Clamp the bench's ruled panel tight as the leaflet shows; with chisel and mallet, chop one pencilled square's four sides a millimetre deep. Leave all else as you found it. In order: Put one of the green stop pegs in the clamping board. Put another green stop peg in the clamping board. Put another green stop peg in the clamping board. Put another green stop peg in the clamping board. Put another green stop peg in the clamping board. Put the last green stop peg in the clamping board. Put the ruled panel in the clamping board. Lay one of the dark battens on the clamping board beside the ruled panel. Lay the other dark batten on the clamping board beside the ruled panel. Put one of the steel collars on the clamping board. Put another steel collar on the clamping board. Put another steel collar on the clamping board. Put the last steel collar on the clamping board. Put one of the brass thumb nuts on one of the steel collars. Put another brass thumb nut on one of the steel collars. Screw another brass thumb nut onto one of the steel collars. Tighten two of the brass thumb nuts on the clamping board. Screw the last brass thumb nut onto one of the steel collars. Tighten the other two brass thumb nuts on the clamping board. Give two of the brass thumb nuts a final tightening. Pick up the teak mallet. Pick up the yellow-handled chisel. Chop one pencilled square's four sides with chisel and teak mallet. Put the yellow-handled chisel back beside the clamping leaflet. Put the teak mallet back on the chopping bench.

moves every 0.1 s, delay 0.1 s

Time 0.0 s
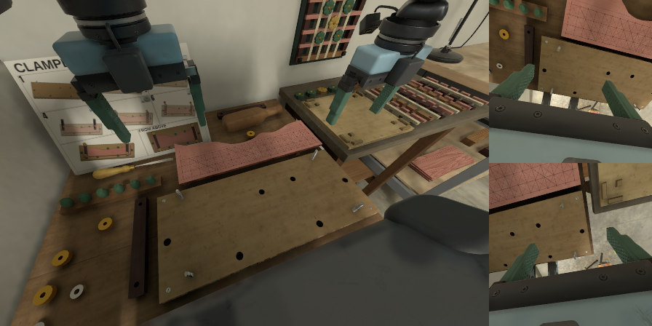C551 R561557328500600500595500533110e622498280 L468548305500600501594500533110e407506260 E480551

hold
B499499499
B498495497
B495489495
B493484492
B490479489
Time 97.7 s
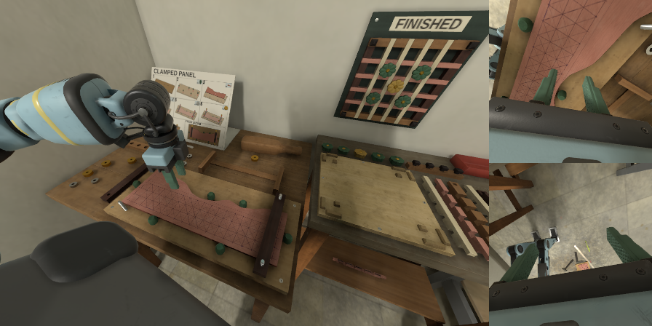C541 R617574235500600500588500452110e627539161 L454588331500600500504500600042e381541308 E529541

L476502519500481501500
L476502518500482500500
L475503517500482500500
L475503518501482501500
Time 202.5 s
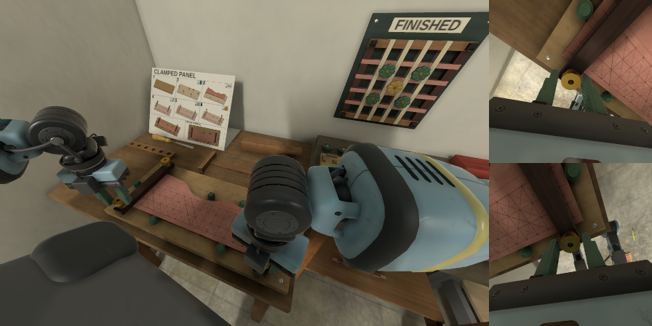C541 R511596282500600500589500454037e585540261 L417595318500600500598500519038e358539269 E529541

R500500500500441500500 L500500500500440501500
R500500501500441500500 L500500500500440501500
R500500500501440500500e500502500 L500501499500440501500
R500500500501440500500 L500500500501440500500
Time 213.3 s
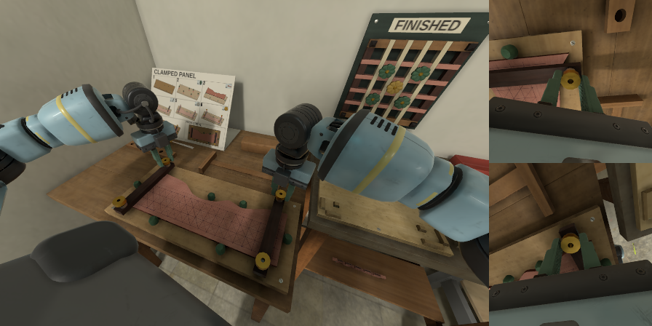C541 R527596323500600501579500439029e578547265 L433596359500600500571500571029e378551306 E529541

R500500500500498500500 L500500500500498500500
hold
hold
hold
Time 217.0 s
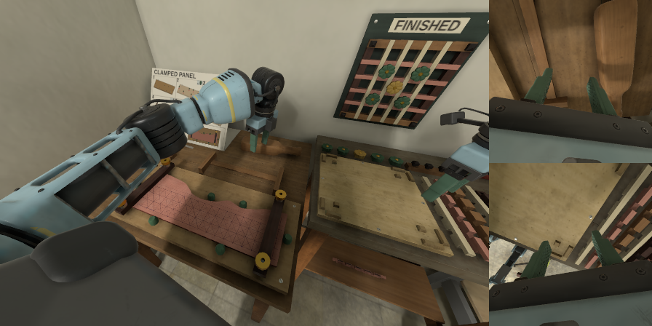C541 R614577309500600500592500538066e616539234 L516590375495600503565501576057e454548329 E529541

R552500493500471500500 L505502502
R551504493500472499500 L499501501500500500500
R547506494500474499500 L499501500
R537506495500480499500
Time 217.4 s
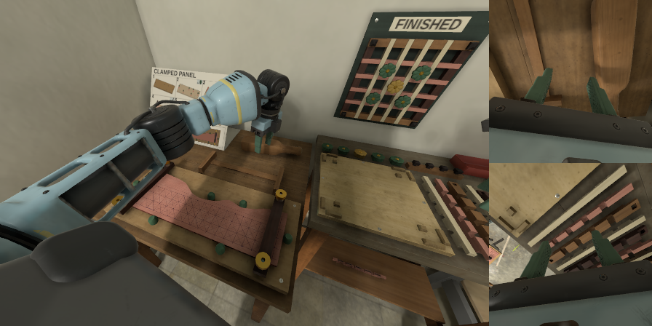C541 R639578305499600500566501575066e617539233 L518592375496600504563500577057e459549328 E529541

R524504497500486499500
R512502499
R504501500500498499500
R500500500
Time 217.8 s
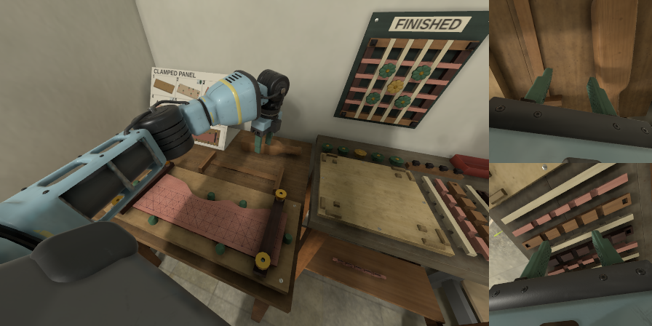C541 R646579304500600500556500583066e616539235 L518592375496600504563500577057e459549328 E529541

hold
hold
hold
B500502501
B501503503
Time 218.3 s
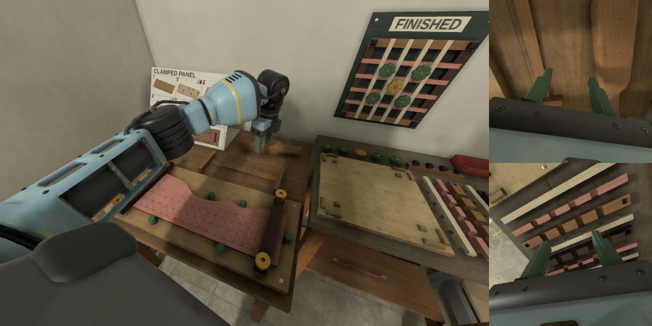C541 R646579304500600500556500583066e616539234 L518592375496600504563500577057e459549328 E529541

B502504504
B502505504
B502507504
B502507505
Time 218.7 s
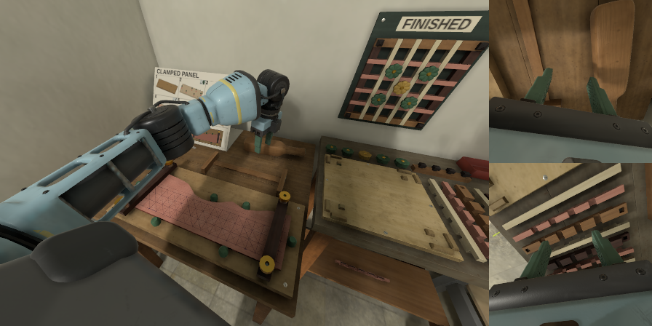C541 R646579304500600500556500583066e617539234 L518592375496600504563500577057e459549328 E529541

B502508506
B502509507
B502509507
B503510507
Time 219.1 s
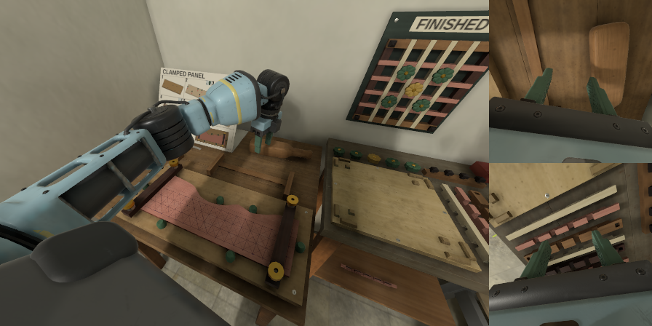C541 R646579304500600500556500583066e617539234 L518592375496600504563500577057e459549328 E529541

B503510508
B503510508
B503510508
B503510507
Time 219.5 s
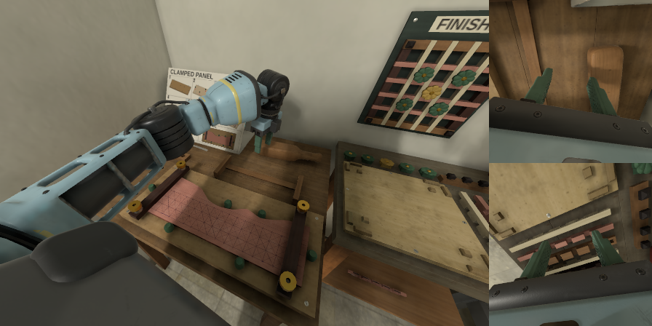C541 R646579304500600500556500583066e616539234 L518592375496600504563500577057e459549328 E529541

B503510507
B502509507
B502509507
B502508506
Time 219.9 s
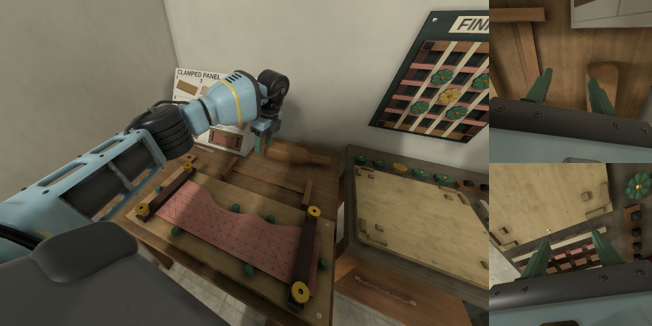C541 R646579304500600500556500583066e616539234 L518592375496600504563500577057e459549328 E529541

B502507505
B502506505
B502505504
B501504503
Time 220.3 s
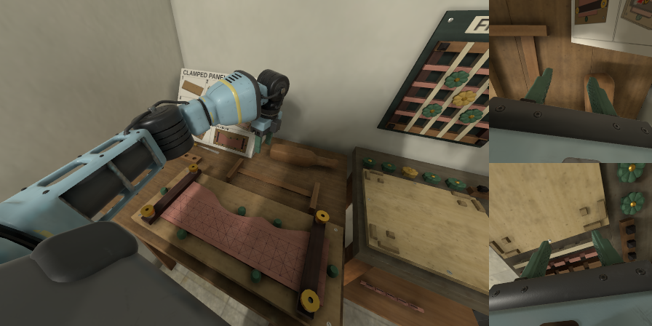C541 R646579304500600500556500583066e617539234 L518592375496600504563500577057e459549328 E529541

B501503502
hold
hold
B500501501
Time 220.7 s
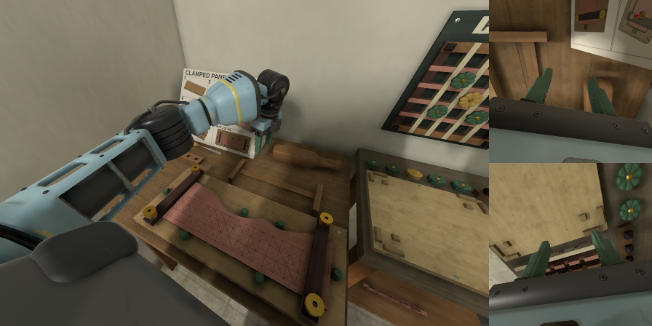C541 R646579304500600500556500583066e617539234 L518592375496600504563500577057e459549328 E529541

hold
hold
B500501501
B501502501
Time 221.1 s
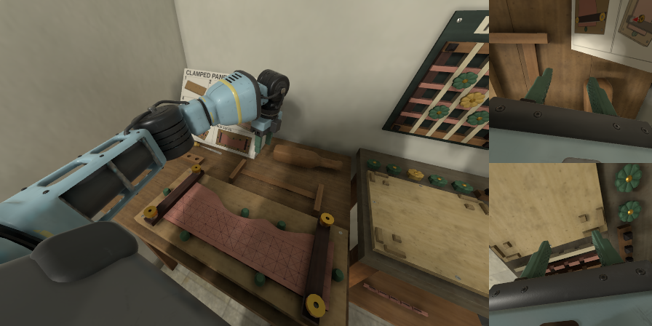C541 R646579304500600500556500583066e616539234 L518592375496600504563500577057e459549328 E529541

B501502502
B501503502
B501503502
B501503502
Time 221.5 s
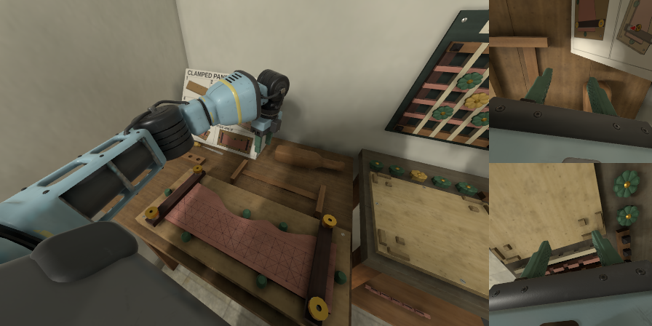C541 R646579304500600500556500583066e617539234 L518592375496600504563500577057e459549328 E529541

B501503502
B501503503
B501504503
B501504503
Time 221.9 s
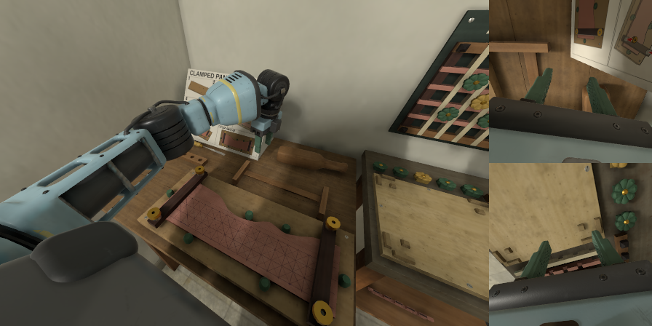C541 R646579304500600500556500583066e616539234 L518592375496600504563500577057e459549328 E529541

B501504503
B501504503
B501505504
B501505504
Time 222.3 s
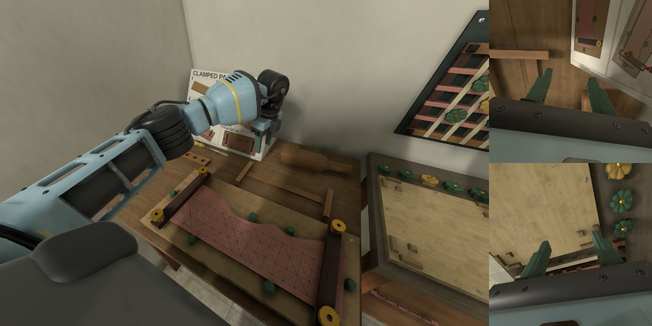C541 R646579304500600500556500583066e617539234 L518592375496600504563500577057e459549328 E529541

B501505504
B502505504
B502505504
B502505504
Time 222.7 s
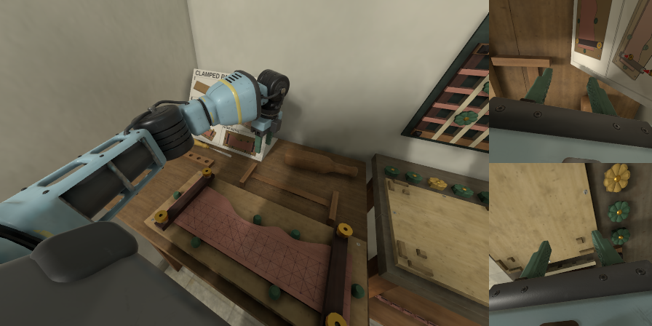C541 R646579304500600500556500583066e617539234 L518591375496600504564500577057e459549328 E529541

B501505504
B501506504
B501506504
B502505504
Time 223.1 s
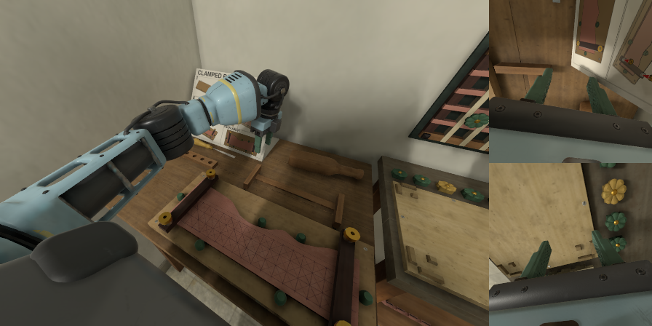C541 R646579304500600500556500583066e617539234 L518591375496600504563500577057e459549328 E529541

B502505504
B502505504
B501505503
B501505503
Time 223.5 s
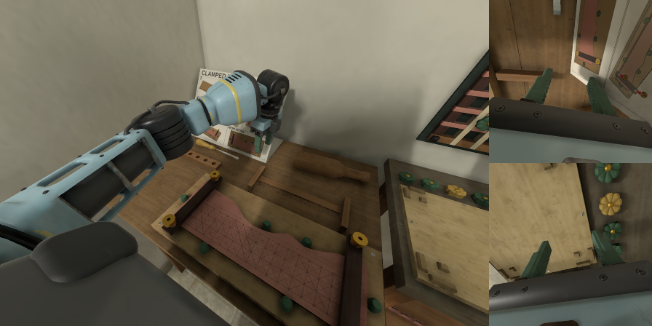C541 R646579304500600500556500583066e616539234 L518592375496600504563500577057e459549328 E529541

B501505504
B501504504
B501504503
B502504503
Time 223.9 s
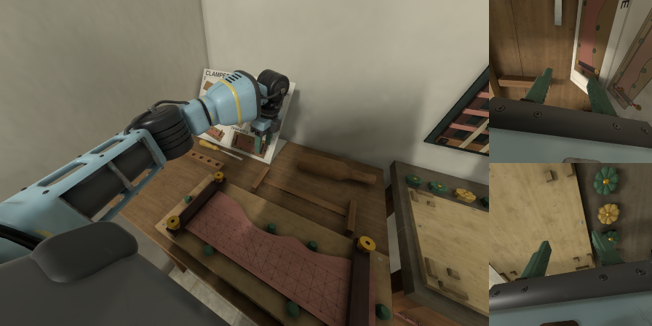C541 R646579304500600500556500583066e616539234 L518592375496600504563500577057e459549328 E529541

B502504503
B501504503
B501504503
B501503502
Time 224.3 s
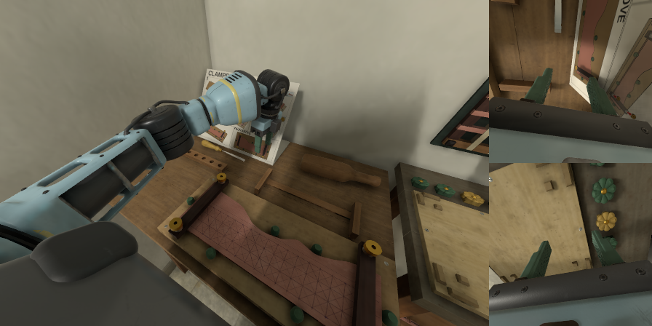C541 R646579304500600500556500583066e616539234 L518592375496600504563500577057e459549328 E529541

B501503502
hold
B500502502
B500502502
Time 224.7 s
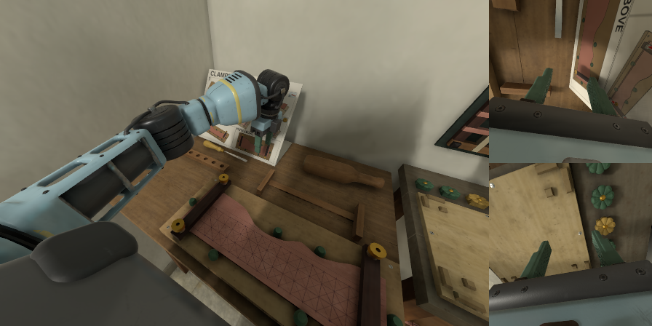C541 R646579304500600500556500583066e616539234 L518592375496600504563500577057e459549328 E529541

B501502502
hold
hold
B500501500
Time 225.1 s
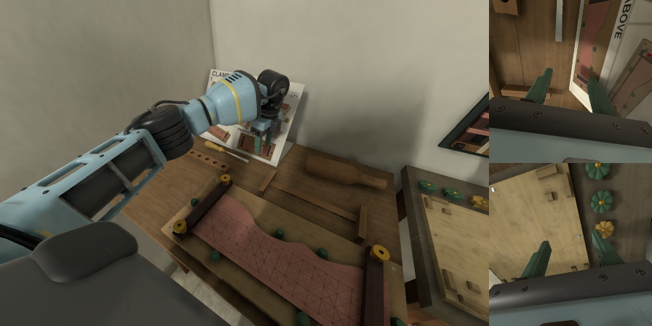C542 R646579304500600500556500583066e616539234 L518592375496600504563500577057e459549328 E529541

hold
B501506504
B503513510
B506520516
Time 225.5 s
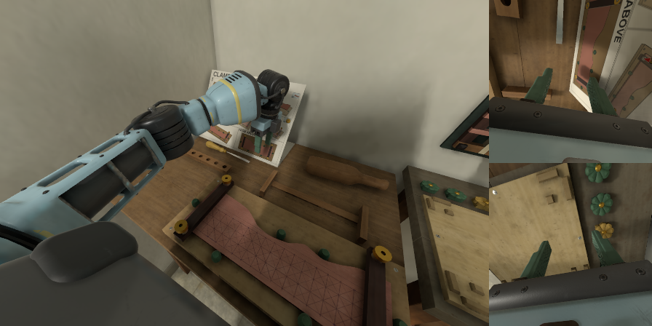C541 R646579304500600500556500583066e616539235 L518591375496600504563500577057e458549329 E528541

B508526520
B508531523
B508532524
B508531523
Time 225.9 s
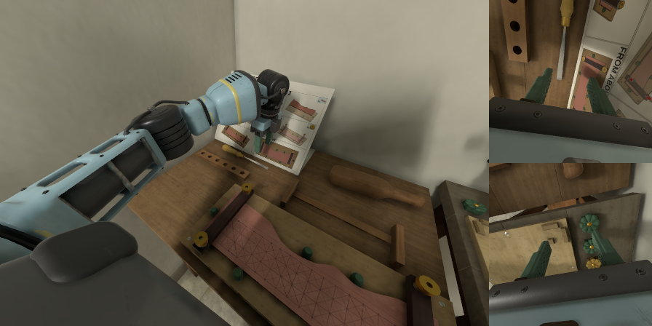C542 R646579304500600500556500583066e618539232 L518592375496600504563500577057e461549327 E529541

B508528521
B507524518
B505517513
B502509507
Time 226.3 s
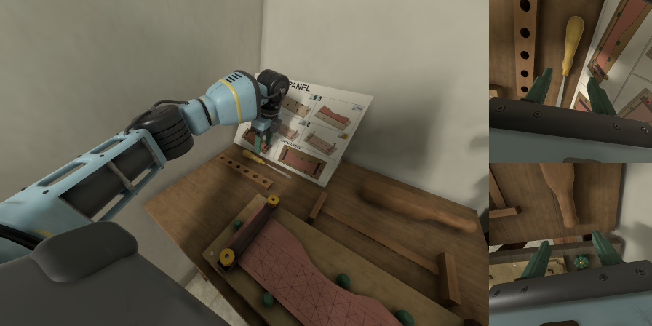C542 R646579304500600499556500583066e618539233 L518592375496600503563500577057e460549327 E529541

hold
hold
hold
hold
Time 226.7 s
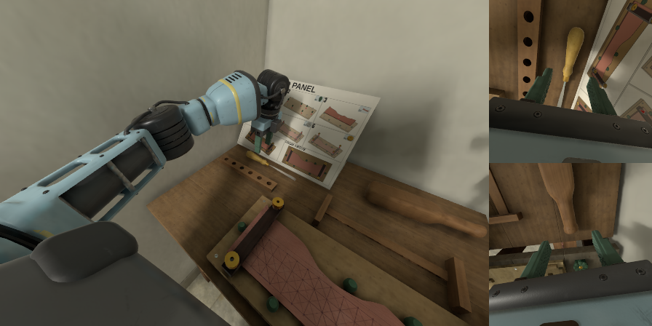C541 R646579304500600500556500583066e616539235 L518591375496600504563500577057e459549328 E529541

hold
hold
hold
R500510500 L503507497
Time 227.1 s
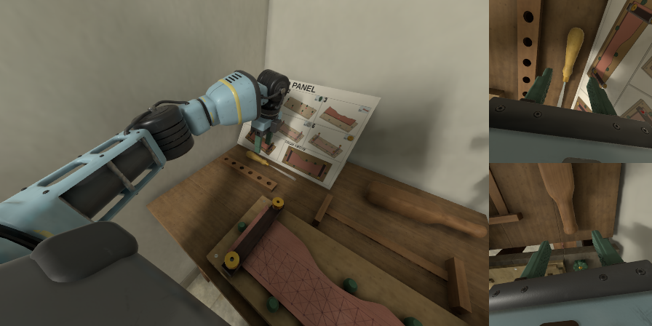C541 R646579304500600500556500583066e616539234 L518592375496600504563500577057e459549328 E529541

R500522500 L505513495
R501533499 L506516494
R501536499 L506513495500501500500
R500532499 L504508497
